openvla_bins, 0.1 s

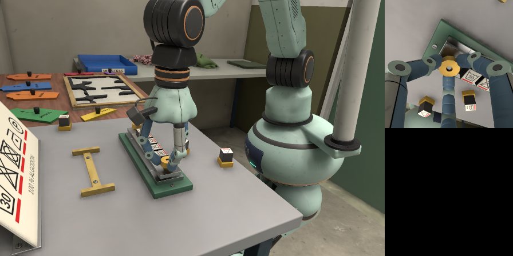R -48 61 517, -8 92 39, -46 -38 80, 22, tips 0 -18 146, 17 10 146, -17 9 146. Base. Camera 323, 8 -92 -39

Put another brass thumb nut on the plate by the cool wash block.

128 128 128 128 128 128 48 128 126 128 130 129 128 127 129 128 128 128 128
